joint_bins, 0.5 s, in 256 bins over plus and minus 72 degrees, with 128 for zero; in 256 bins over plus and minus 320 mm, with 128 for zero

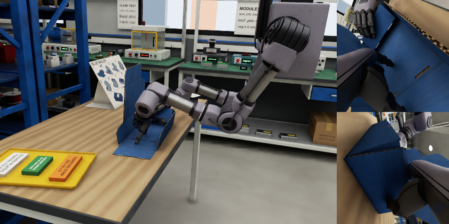R joints 6 5 101 65 -59 -103, 566 -128 47, 73 25 -63, 3 92 40, 29, tips 15 37 121, 24 83 125, 5 79 126, -13 74 122, -33 72 109. L joints 20 -10 89 28 -87 -86, 563 105 16, 34 0 -94, -8 100 -3, 70, tips 15 11 123, 26 -104 125, 5 -43 75, -11 -40 66, -27 -37 59. Torso joints 444. Base. Camera 215 1202 498, 19 -93 -30, -98 -21 4

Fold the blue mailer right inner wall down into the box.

128 123 127 131 130 127 84 126 117 133 129 141 131 128 136 130 128 132 129 128 129 128 128 129 128 129 128 128 146 128 128 128 128 128 128 128 128 128 128 128 128 128 128 128 128 128 128 128
